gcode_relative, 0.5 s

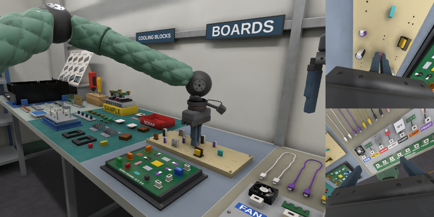R 740 8 231, 0 0 -100, 0 -100 0, 110. L 772 425 22, 0 0 -100, -96 -29 0, 6. Camera 332 -116 308, 48 85 -23, 87 -49 1

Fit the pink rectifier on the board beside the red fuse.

T1 G91 G1 X0.0 Y0.4 Z-0.1
T2 G91 G1 X-40.9 Y-4.0 Z19.6 A-0.1 B0.0 C15.9 S0.0
